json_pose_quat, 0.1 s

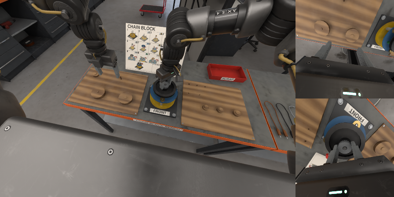R 483 -12 145, 0 0 -100, -70 71 0, 39. L 441 270 214, 0 1 -100, -3 -100 -1, 80. Base. Camera 117 13 587, 51 10 -86, 19 -98 0
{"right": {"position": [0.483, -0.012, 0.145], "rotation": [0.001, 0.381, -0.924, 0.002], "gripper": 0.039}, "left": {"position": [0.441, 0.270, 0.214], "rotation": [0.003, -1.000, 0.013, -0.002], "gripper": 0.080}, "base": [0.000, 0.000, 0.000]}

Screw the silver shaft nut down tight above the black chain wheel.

{"right": {"position": [0.483, -0.011, 0.147], "rotation": [0.002, 0.273, -0.962, 0.001], "gripper": 0.054}}
